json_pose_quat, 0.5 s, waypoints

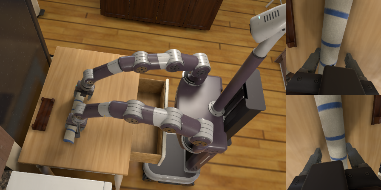R 680 -66 918, 28 0 -96, 96 -1 28, 70. L 683 130 916, 28 -1 -96, -96 1 -28, 70. Base. Camera 393 644 2235, -4 -50 -86, -99 -9 10
{"right": {"position": [0.680, -0.066, 0.918], "rotation": [0.098, 0.704, 0.696, 0.102], "gripper": 0.070}, "left": {"position": [0.683, 0.130, 0.916], "rotation": [0.099, -0.697, 0.703, -0.104], "gripper": 0.070}, "base": [0.000, 0.000, 0.000]}

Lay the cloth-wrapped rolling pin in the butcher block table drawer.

{"right": {"position": [0.683, -0.066, 0.910], "rotation": [0.100, 0.704, 0.695, 0.104]}, "left": {"position": [0.685, 0.130, 0.908], "rotation": [0.100, -0.697, 0.702, -0.105]}}
